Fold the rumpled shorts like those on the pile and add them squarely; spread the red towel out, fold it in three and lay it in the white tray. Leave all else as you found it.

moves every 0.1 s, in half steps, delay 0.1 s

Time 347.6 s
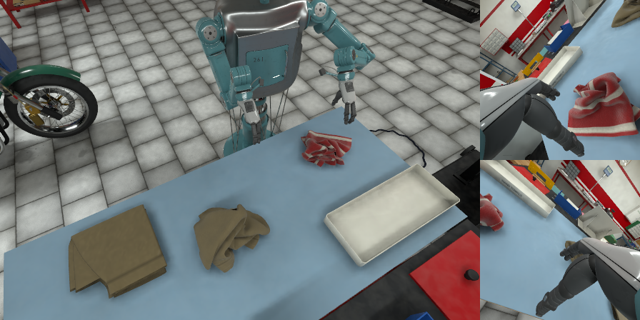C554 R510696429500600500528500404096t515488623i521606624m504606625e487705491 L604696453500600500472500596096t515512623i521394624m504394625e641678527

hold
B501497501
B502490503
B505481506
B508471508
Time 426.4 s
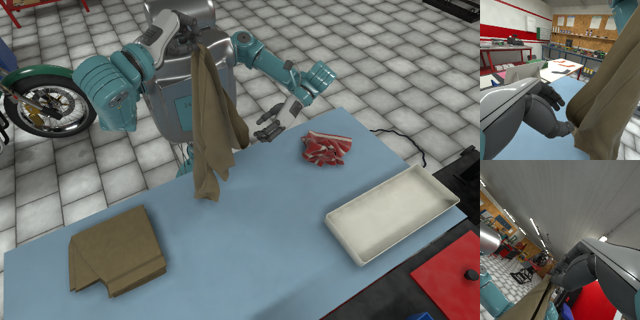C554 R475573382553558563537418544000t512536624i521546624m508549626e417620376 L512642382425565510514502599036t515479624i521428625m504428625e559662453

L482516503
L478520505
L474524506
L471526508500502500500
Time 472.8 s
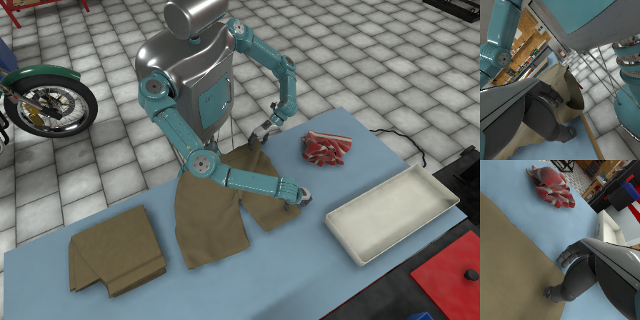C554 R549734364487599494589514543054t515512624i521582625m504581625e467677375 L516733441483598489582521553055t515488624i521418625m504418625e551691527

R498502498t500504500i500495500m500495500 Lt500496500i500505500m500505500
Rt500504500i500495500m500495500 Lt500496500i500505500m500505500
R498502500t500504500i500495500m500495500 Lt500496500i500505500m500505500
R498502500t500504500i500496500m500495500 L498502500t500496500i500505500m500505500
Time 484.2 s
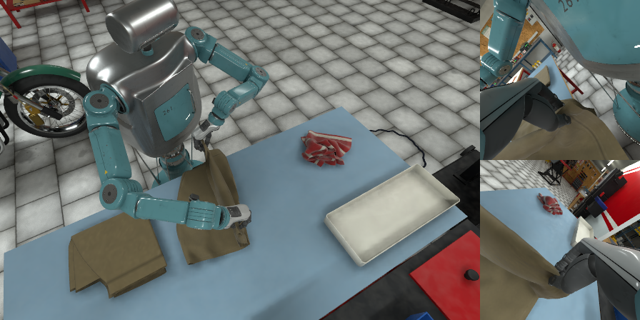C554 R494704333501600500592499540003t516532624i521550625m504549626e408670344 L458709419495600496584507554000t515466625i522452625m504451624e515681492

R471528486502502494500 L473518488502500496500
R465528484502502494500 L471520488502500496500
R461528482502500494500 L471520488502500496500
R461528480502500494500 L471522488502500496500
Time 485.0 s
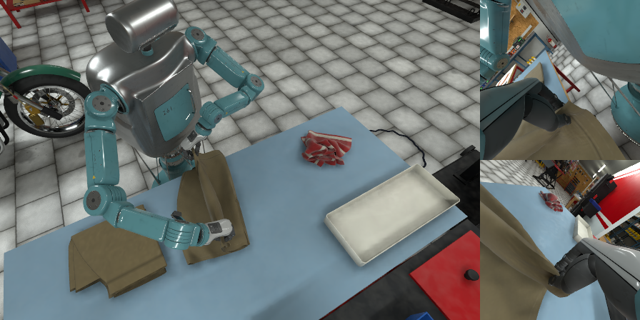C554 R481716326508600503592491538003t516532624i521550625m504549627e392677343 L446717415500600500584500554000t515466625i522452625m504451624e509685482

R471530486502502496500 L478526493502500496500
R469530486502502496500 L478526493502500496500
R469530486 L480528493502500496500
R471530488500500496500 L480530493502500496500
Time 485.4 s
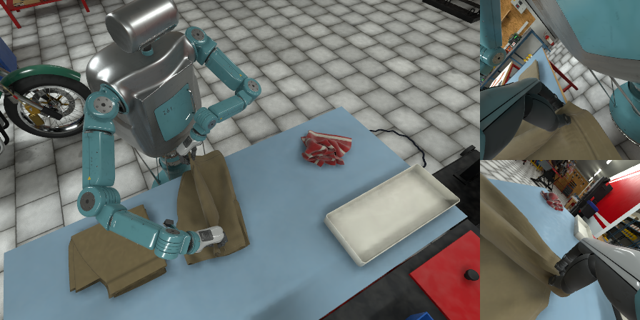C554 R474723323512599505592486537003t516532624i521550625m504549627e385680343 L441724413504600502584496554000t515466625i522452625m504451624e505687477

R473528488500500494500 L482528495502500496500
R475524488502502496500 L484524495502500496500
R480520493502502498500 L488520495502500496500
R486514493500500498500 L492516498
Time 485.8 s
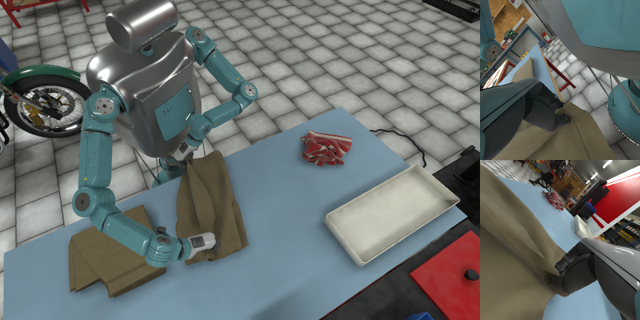C554 R469729321515599506592483536003t516532624i521550625m504549627e380682345 L438729412507600504584492554000t515466625i522452625m504451624e502689475

R492508496 L496510500
R496504498
hold
hold
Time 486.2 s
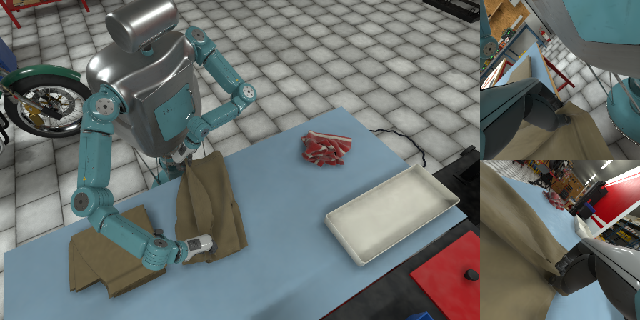C554 R467730321516598506592482536003t516532624i521550625m504549627e380683345 L437731412507600504584491553000t515466625i522452625m504451624e501690474

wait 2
R500500498t501520493i499490495m501498496
R500498498t500501499i501511501m500518502
Rt499487500i501522501m500522499
R500498500t499482501i501525500m500524499
R500498500t499482501i500520499m500515498
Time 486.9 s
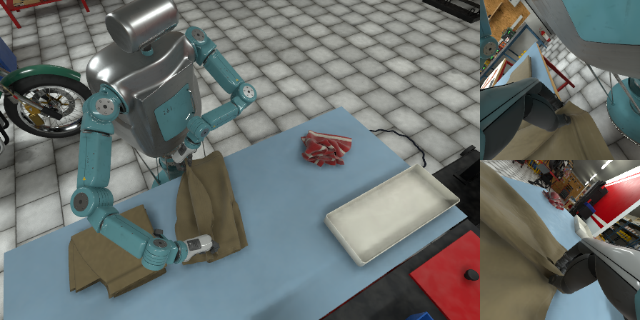C554 R467730320516598506592483536014t516532624i521559626m504562627e379683345 L437731412507600504584492553000t515466625i522452625m504451624e501690474

R500496500t500492500i500510499
Rt500498500i500503500
R500496500t500501500
Ri500499500
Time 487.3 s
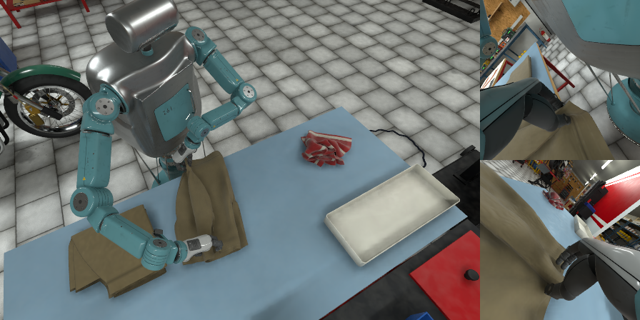C554 R467729320516599506592483536047t515516624i521578626m504577625e379682344 L437731412507600504584492554000t515466625i522452625m504451624e501690475

hold
R500498500
R500496500
hold
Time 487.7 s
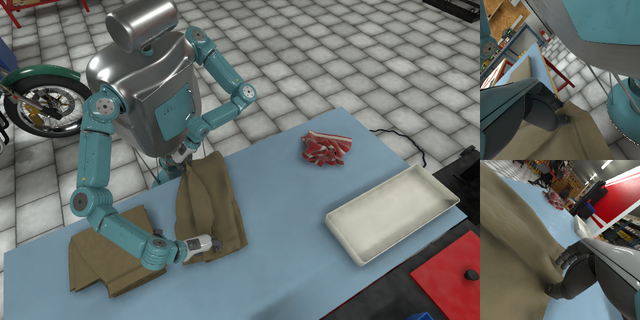C554 R467729320516599506592483536045t515517625i521577626m504577625e379682344 L437731412507600504584492554000t515466625i522452625m504451624e501690475

R500498500
R500498500
hold
hold
hold
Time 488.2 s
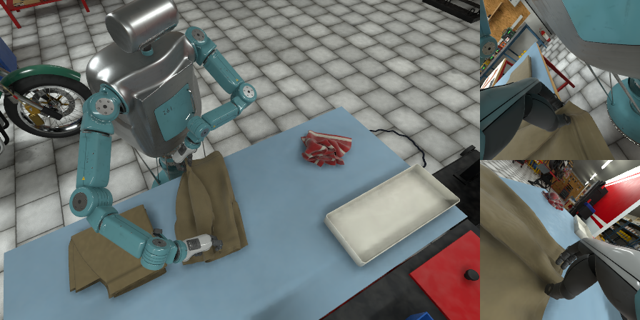C554 R467728320516599506592483536045t515517625i521577626m504577625e379682344 L437731412507600504584492554000t515466625i522452625m504451624e501690475

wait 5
R498488500500500502500
R494478500500500504500
R490468499498500508500
R486462501497500510500e487472487
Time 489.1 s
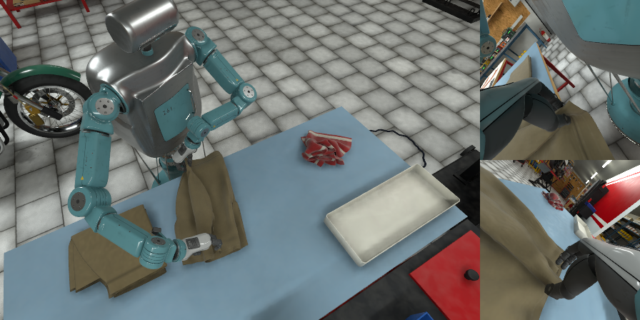C554 R466725320514599506592485536045t515517625i521577626m504577625e379681344 L437731412507600504584492554000t515466625i522452625m504451624e501690474

R482456501497500510500
R476456500497500510500
R472458500498500508500
R468460498498500508500
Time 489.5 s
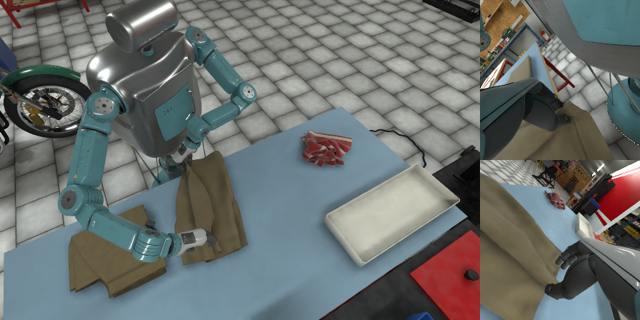C554 R461716320507600503593492537045t515517625i521577626m504577625e376675341 L437731412507600504584492554000t515466625i522452625m504451624e501690474

R466464498498500508500
R466470500498500508500
R470478502498500506500
R476486500498500504500
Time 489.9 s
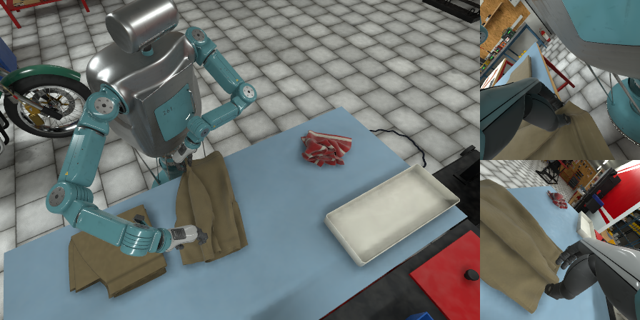C554 R454709320501600501593498536045t515517625i521577626m504577625e370670340 L437731412507600504584492554000t515466625i522452625m504451624e501690474

R486494499
R496498500
hold
hold
R509500511500500502500
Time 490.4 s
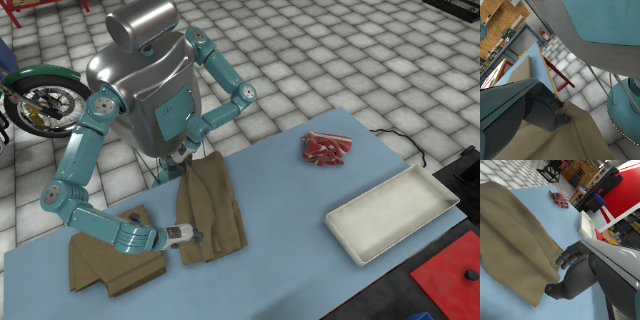C554 R452708320500600500593500537045t515517625i521577626m504577625e368668340 L437731412507600504584492554000t515466625i522452625m504451624e501690474

R519500521500500506500
R530502534498500508500
R535506542496500508500
R537508548495500510500
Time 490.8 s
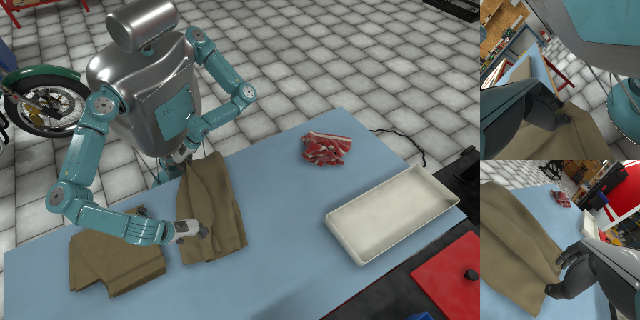C554 R457708326495600499593505536045t515517625i521577626m504577625e372670340 L437731412507600504584491554000t515466625i522452625m504451624e501690474

R539510551495500510500
R539514551495500510500
R535518550495500510500
R531520550497500512500
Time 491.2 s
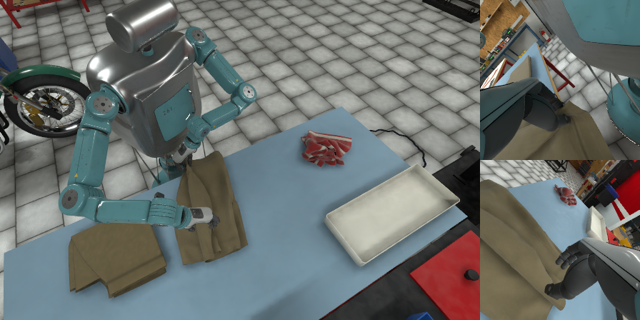C554 R465711337488599495592513536045t515517625i521577626m504577625e380673340 L437731412507600504584491554000t515466625i522452625m504451624e501690474

R527520550497500512500
R525522548495502512500
R523526548495502512500
R519534547495506512500
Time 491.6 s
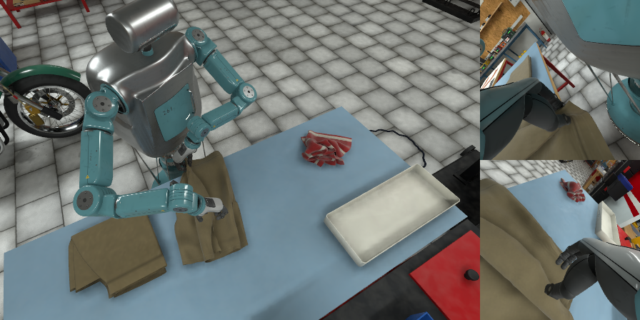C554 R470716347479597492591523535045t515517625i521577626m504577625e389676342 L437731412507600504584491554000t515466625i522452625m504451624e501690474

R515542547495508514500
R510546533495508512500
R507544516498506508500
R502540506
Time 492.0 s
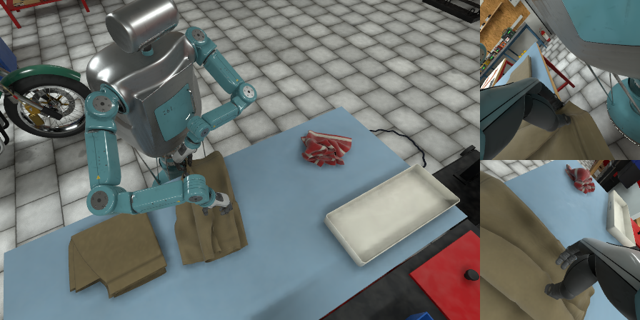C554 R472724354471595491591531529045t515517625i521577626m504577625e394680344 L437731412507600504584492554000t515466625i522452625m504451624e501690474

R500530502e498504502
R500518500
hold
hold
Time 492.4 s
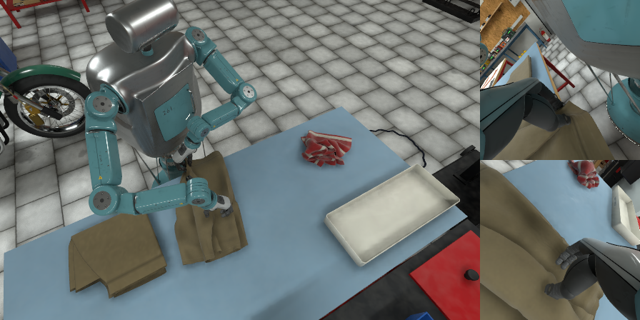C554 R472729354470595491591531529045t515517625i521577626m504577625e394681345 L437731412507600504584492554000t515466625i522452625m504451624e501690474

hold
R494500498
R486500495
R484500495
R484500495
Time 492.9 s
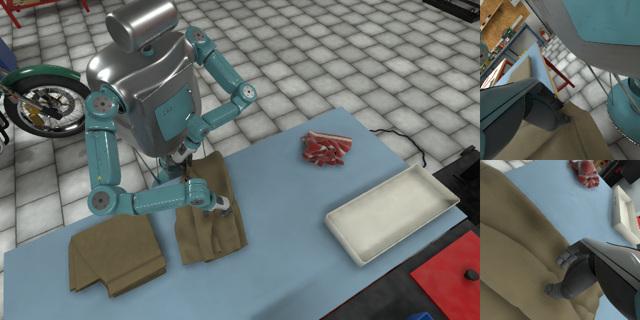C554 R471729354470595491591531529045t515517625i521577626m504577625e393681344 L437731412507600504584492554000t515466625i522452625m504451624e501690474

R486500493498500500500
R486500493
R490500497
hold
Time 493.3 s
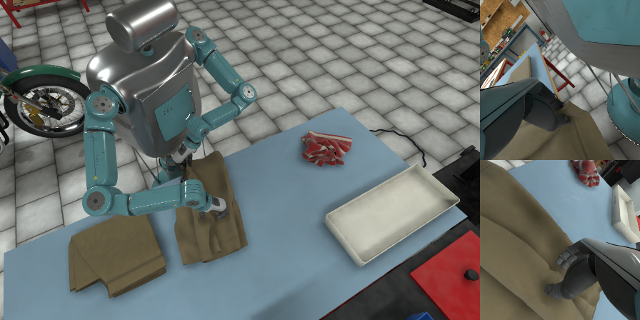C554 R467729352470595490591531528045t515517625i521577626m504577625e390680344 L437731412507600504584492554000t515466625i522452625m504451624e501690474

hold
hold
Rt500505500i500494500m500495500
R498502498
Rt500505500m500495500
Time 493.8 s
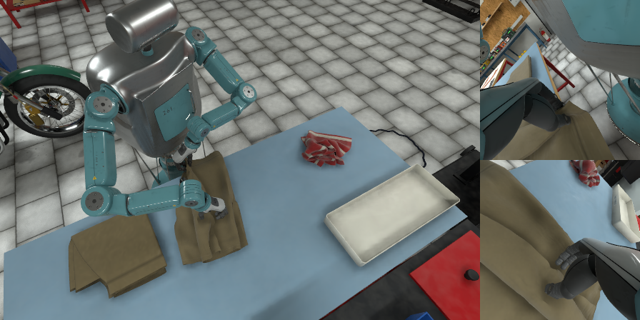C554 R467730352470595490591531528039t515520625i521573626m504574625e389680344 L437731412507600504584492554000t515466625i522452625m504451624e501690474

R498504498t500505500i500494500m500495500
R498502500t500505500i500494500m500495500
R496502500t500505500i500494500m500495500
R496502500t500505500i500494500m500495500
